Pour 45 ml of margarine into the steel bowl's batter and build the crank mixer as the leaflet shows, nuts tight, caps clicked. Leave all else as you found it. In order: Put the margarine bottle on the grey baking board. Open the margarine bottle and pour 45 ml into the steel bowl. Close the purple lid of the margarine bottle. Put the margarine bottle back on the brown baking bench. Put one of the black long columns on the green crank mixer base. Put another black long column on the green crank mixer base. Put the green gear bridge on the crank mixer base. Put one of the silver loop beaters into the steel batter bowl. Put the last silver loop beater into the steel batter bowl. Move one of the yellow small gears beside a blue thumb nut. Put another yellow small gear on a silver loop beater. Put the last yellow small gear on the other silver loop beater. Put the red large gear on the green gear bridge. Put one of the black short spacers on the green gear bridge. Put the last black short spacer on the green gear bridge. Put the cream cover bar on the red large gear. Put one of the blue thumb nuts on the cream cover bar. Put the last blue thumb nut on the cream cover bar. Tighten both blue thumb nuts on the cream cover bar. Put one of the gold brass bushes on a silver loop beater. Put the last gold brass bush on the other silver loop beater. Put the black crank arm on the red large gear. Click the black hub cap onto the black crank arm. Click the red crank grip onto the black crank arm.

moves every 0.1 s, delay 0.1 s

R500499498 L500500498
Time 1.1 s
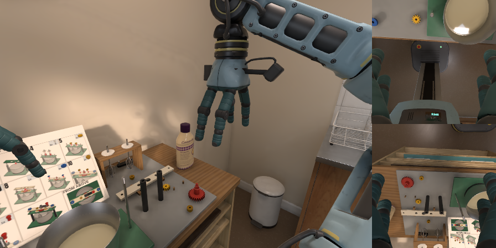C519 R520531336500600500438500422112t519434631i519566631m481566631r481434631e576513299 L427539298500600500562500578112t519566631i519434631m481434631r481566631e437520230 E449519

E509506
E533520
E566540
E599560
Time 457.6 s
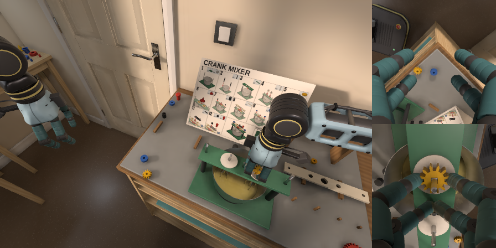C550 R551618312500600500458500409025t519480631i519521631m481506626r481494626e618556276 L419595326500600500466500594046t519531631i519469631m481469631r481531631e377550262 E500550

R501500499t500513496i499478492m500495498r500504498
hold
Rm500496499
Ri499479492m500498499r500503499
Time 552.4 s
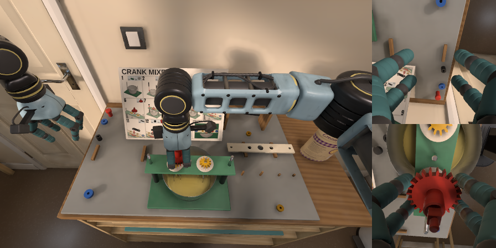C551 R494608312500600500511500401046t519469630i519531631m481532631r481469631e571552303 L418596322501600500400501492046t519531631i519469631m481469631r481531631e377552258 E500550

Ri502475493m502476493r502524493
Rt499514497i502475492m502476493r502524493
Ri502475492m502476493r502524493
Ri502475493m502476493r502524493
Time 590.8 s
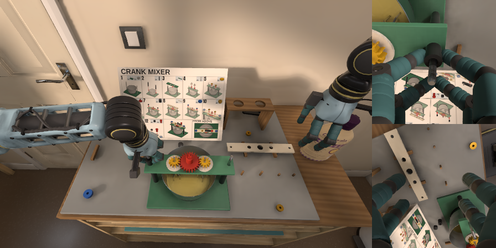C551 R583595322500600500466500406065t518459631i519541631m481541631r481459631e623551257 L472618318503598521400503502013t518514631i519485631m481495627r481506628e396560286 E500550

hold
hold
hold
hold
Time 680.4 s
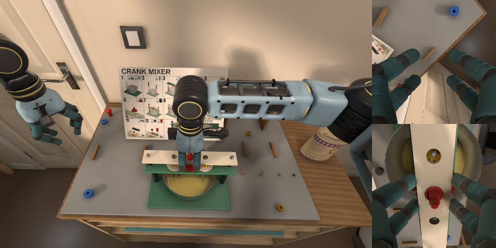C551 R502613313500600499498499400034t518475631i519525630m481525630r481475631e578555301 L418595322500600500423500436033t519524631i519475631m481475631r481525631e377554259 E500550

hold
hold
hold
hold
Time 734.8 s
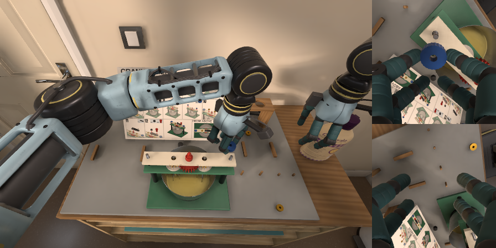C551 R583595322500600500466500406053t518465631i519534631m481534631r481466631e623550257 L527602318500600500428500431025t519520631i519479631m481487629r481512629e452556302 E500550

L501503496
L501504496500500499500
L501504495
L501504495499500499500
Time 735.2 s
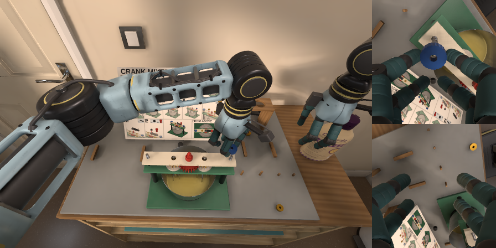C551 R583595322500600500466500406053t518465631i519534631m481534631r481466631e623550257 L528603317501600499428500431025t519520631i519479631m481487629r481512629e452557302 E500550

L501504496499500499500
L501504496
L500505497
L499505497i501508497
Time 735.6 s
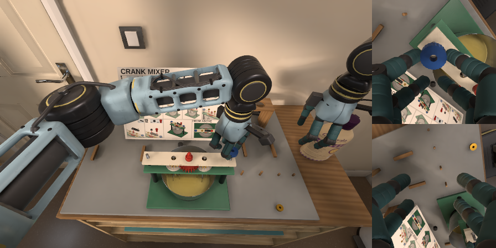C551 R583595322500600500466500406053t518465631i519534631m481534631r481466631e623550257 L528605315502600498428500431025t519520631i519479631m481487629r481512629e452558302 E500550

L499505498i501508497
L499505499i501509497
L499506499i501509497
L499506499i501509498
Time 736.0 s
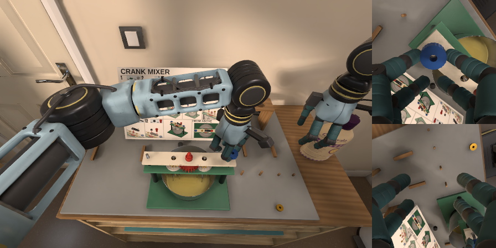C551 R583595322500600500466500406053t518465631i519534631m481534631r481466631e623550257 L529607315502600498428500431025t519520631i519479631m481487629r481512629e452559302 E500550

L499506499i501509498
L499506499i501508498
L499506499i501509497
L499505499i501509497
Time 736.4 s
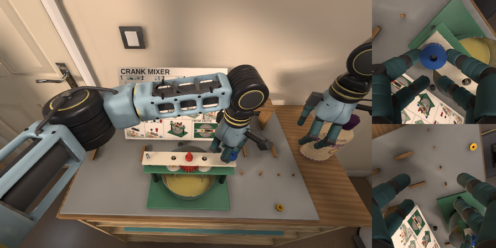C551 R583595322500600500466500406053t518465631i519534631m481534631r481466631e623550257 L529609315502600498428500431025t519520631i519479631m481487629r481512629e452560302 E500550

Li501509497
R499499499 Li501508498
Li501508498
Li501508498
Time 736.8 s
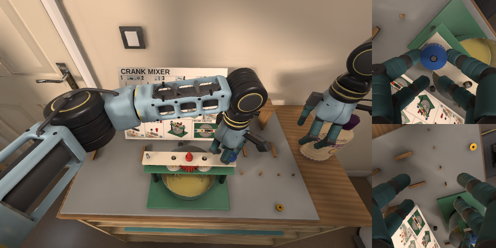C551 R583595322500600500466500406053t518465631i519534631m481534631r481466631e623550258 L529610315502600498428500431024t519520631i519479631m481487629r481512629e452561302 E500550

Li502509498
Lt499493497i502510497m500502499r500498499
Lt499492497i502512496m500504499r500496499
Lt500491497i502514495m500505498r500495498
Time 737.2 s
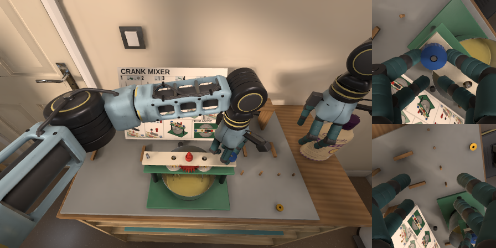C551 R583595322500600500466500406053t518465631i519534631m481534631r481466631e623550258 L529610315502600498428500431024t518520631i519480631m481488628r481511628e452561302 E500550

Lt500492498i502512496m500502499r500498499
Lt500495499i501507498m500497501r500504501
Li501507498
Li501507498
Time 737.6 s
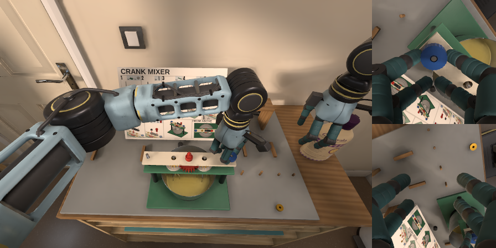C551 R583595322500600500466500406053t518465631i519534631m481534631r481466631e623550258 L529610315502600498428500431024t518520631i519480631m481489628r481512628e452561302 E500550

Li501507498
Li501507498
Li501507498
Li501507498
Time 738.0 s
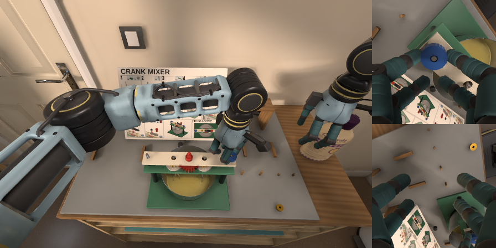C551 R583595322500600500466500406053t518465631i519534631m481534631r481466631e623550258 L529610315502600498428500431024t518520631i519480631m481487629r481513629e452561302 E500550

hold
hold
hold
hold
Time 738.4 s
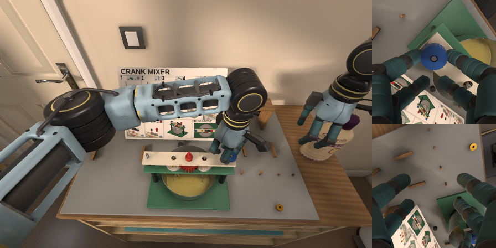C551 R583595322500600500466500406053t518465631i519534631m481534631r481466631e623550258 L529610315502600498428500431024t518520631i519480631m481487629r481513629e452561302 E500550

hold
hold
hold
hold
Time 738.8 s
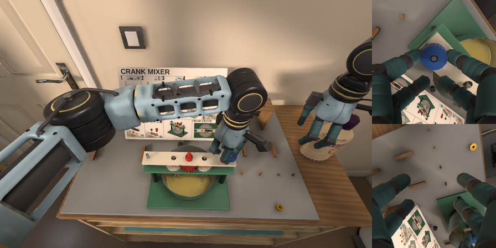C551 R583595322500600500466500406053t518465631i519534631m481534631r481466631e623550258 L529610315502600498428500431024t518520631i519480631m481487629r481513629e452561302 E500550

hold
hold
hold
hold
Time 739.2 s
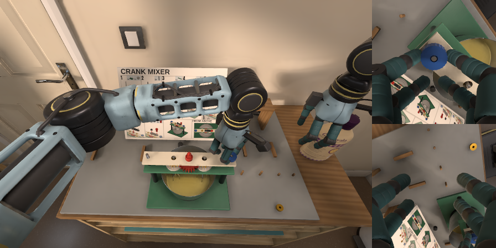C551 R583595322500600500466500406053t518465631i519534631m481534631r481466631e623550258 L529610315502600498428500431024t518520631i519480631m481487629r481513629e452561302 E500550

hold
hold
hold
hold
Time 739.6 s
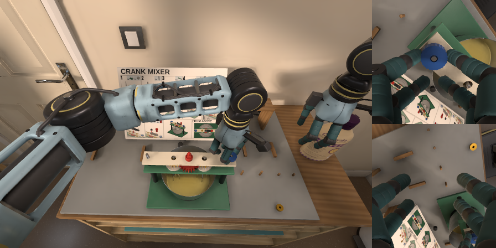C551 R583595322500600500466500406053t518465631i519534631m481534631r481466631e623550258 L529610315502600498428500431024t518520631i519480631m481487629r481513629e452561302 E500550

hold
hold
hold
hold
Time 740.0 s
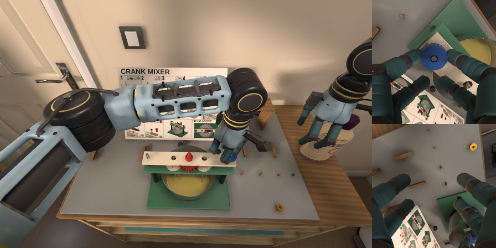C551 R583595322500600500466500406053t518465631i519534631m481534631r481466631e623550258 L529610315502600498428500431024t518520631i519480631m481487629r481513629e452561302 E500550

hold
hold
hold
hold
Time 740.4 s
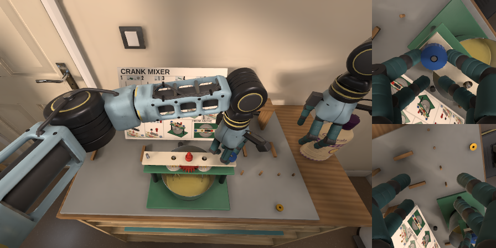C551 R583595322500600500466500406053t518465631i519534631m481534631r481466631e623550258 L529610315502600498428500431024t518520631i519480631m481487629r481513629e452561302 E500550

hold
hold
hold
hold
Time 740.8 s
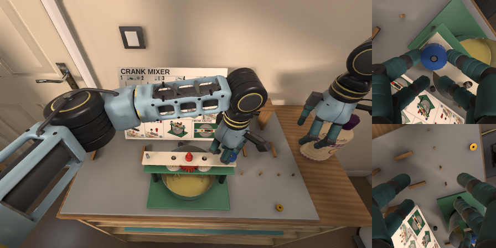C551 R583595322500600500466500406053t518465631i519534631m481534631r481466631e623550258 L529610315502600498428500431024t518520631i519480631m481487629r481513629e452561302 E500550

hold
hold
hold
hold
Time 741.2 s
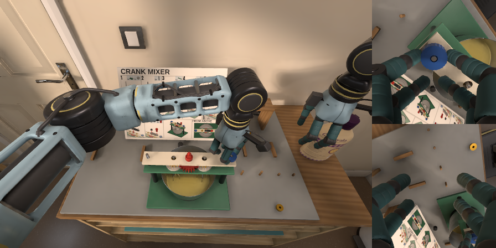C551 R583595322500600500466500406053t518465631i519534631m481534631r481466631e623550258 L529610315502600498428500431024t518520631i519480631m481487629r481513629e452561302 E500550

hold
hold
hold
hold
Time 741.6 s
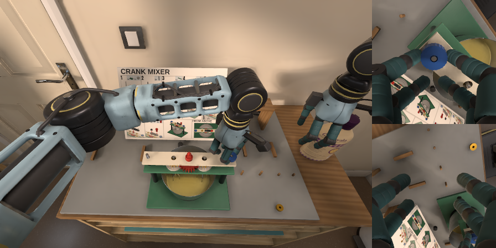C551 R583595322500600500466500406053t518465631i519534631m481534631r481466631e623550258 L529610315502600498428500431024t518520631i519480631m481487629r481513629e452561302 E500550

hold
hold
hold
hold
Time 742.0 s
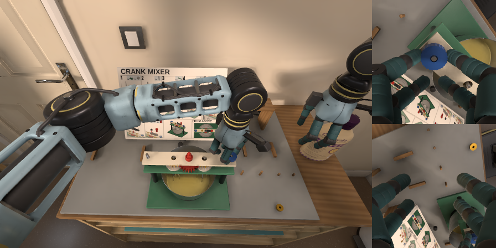C551 R583595322500600500466500406053t518465631i519534631m481534631r481466631e623550258 L529610315502600498428500431024t518520631i519480631m481487629r481513629e452561302 E500550

hold
hold
hold
hold
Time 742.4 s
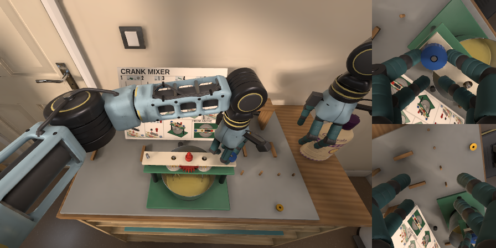C551 R583595322500600500466500406053t518465631i519534631m481534631r481466631e623550258 L529610315502600498428500431024t518520631i519480631m481487629r481513629e452561302 E500550

hold
hold
hold
hold
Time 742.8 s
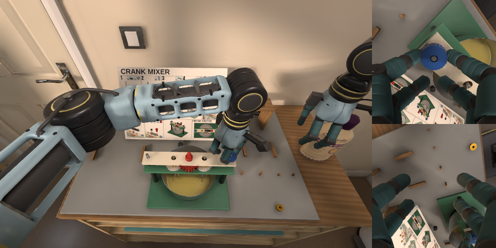C551 R583595322500600500466500406053t518465631i519534631m481534631r481466631e623550258 L529610315502600498428500431024t518520631i519480631m481487629r481513629e452561302 E500550

hold
hold
hold
hold
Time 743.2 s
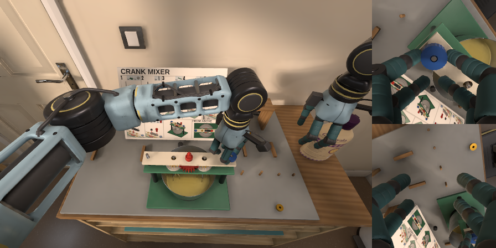C551 R583595322500600500466500406053t518465631i519534631m481534631r481466631e623550258 L529610315502600498428500431024t518520631i519480631m481487629r481513629e452561302 E500550

hold
hold
hold
hold
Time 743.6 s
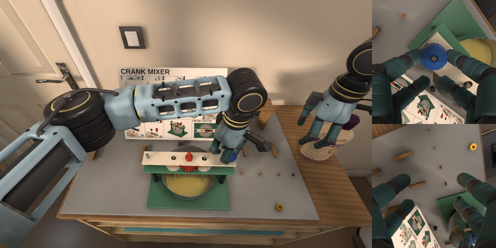C551 R583595322500600500466500406053t518465631i519534631m481534631r481466631e623550258 L529610315502600498428500431024t518520631i519480631m481487629r481513629e452561302 E500550

hold
hold
hold
hold
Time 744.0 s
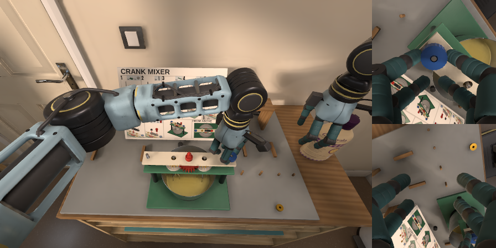C551 R583595322500600500466500406053t518465631i519534631m481534631r481466631e623550258 L529610315502600498428500431024t518520631i519480631m481487629r481513629e452561302 E500550

hold
hold
hold
hold
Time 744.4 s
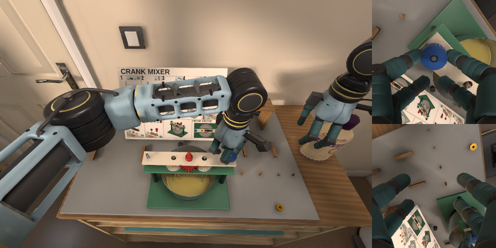C551 R583595322500600500466500406053t518465631i519534631m481534631r481466631e623550258 L529610315502600498428500431024t518520631i519480631m481487629r481513629e452561302 E500550

Lt500496499i500504499
Lt500499500i500501500
Lt500502500i500498500m500498500r500502500
Lt500504500i500497500m500496500r500504500
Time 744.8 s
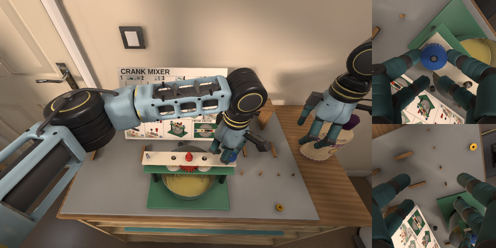C551 R583595322500600500466500406053t518465631i519534631m481534631r481466631e623550258 L529610315502600498428500431026t518521631i519479631m481487629r481513629e452561302 E500550

Lt500507500i500494500m500491501r500509501
Lt500507500i500493500m500488502r500511502
Lt500504500i500495500m500489502r500510502
Lr500507501
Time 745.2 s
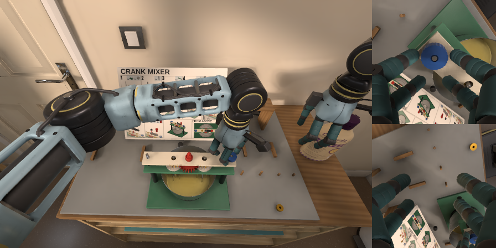C551 R583595322500600500466500406053t518465631i519534631m481534631r481466631e623550257 L529610315502600498428500431039t518528631i519473631m481478630r481522630e452561302 E500550

Lm500496501
Lr500503500
Lm500498500
hold
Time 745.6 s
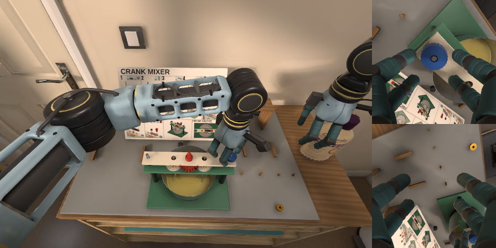C551 R583595322500600500466500406053t518465631i519534631m481534631r481466631e623550257 L529610315502600498428500431041t518529631i519471631m481473631r481528631e452561302 E500550

L498496499
L495484499
L487474499
L469473500500501500500
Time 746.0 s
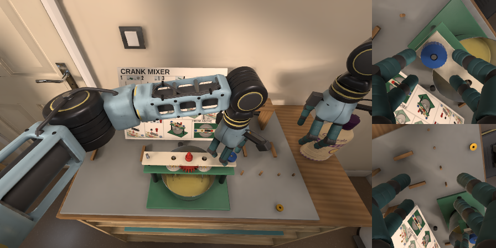C551 R583595322500600500466500406053t518465631i519534631m481534631r481466631e623550257 L527606316502600499428500431041t518529631i519471631m481471631r481528631e451559302 E500550

L453479501
L442484503500501500500
L438486503500501500500e446495498
L438486503500501501500
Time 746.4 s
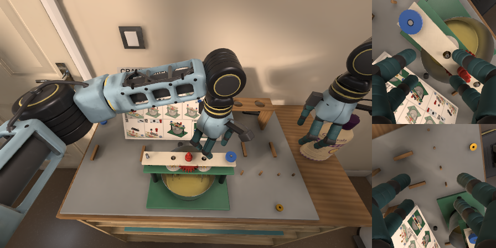C551 R582595322500600500466500406053t518465631i519534631m481534631r481466631e623550257 L509599317503600499427501431041t518529631i519471631m481471631r481528631e433558303 E500550

L439485503
L439486503500501501500e448493486
L438486502500502501500e448486482
L438486503e448485478
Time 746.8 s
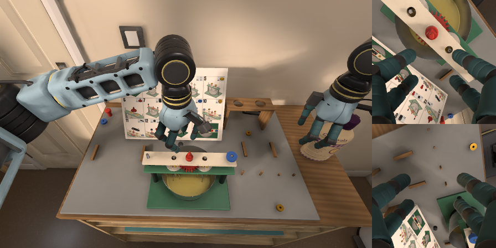C551 R583595322500600500466500406053t518465631i519534631m481534631r481466631e623550257 L488594318502600500426502433041t518529631i519471631m481471631r481528631e414555298 E500550

L438486503
L438486503499501501500
L438486503
L438486503500501502500
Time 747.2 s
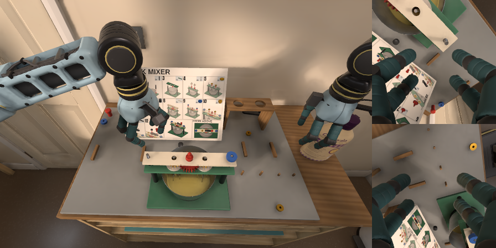C551 R583595322500600500466500406053t518465631i519534631m481534631r481466631e624550257 L466589320502600500425501434041t518529631i519471631m481471631r481528631e397552288 E500550

L439486502500501501500
L439486502500502501500
L439486503
L440487503
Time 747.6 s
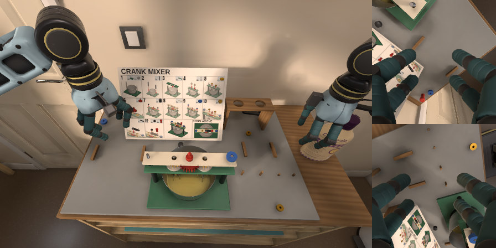C551 R583595322500600500466500406053t518465631i519534631m481534631r481466631e624550257 L447585321502600500424501435041t518529631i519471631m481471631r481528631e386551276 E500550

L443488503500501501500
L452489502e486496476
L464492501500501502500e490495482
L480495500
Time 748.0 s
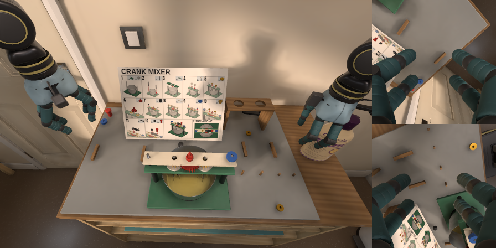C551 R583595322500600500466500406053t518465631i519534631m481534631r481466631e624550257 L429580322502600500423501436041t518529631i519471631m481471631r481528631e380550267 E500550

hold
hold
hold
hold
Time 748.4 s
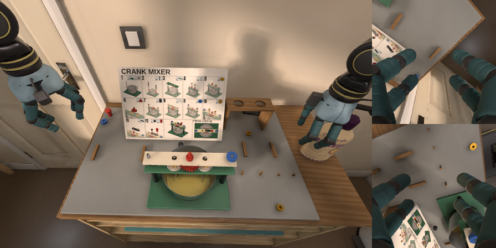C551 R583595322500600500466500406053t518465631i519534631m481534631r481466631e624550258 L425580322500600500423500436041t518529631i519471631m481471631r481528631e379550266 E500550

hold
hold
hold
hold
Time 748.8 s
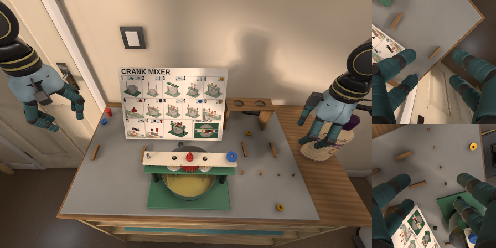C551 R583595322500600500466500406053t518465631i519534631m481534631r481466631e624550257 L425580322500600500423500436041t518529631i519471631m481471631r481528631e379550266 E500550

R500503499e500504500 L500503499e500504501
R500510499e500511500 L500511499e500512501
R500519499e500519500 L500520499e500519500
R500527499e500525500 L500527499e500525500
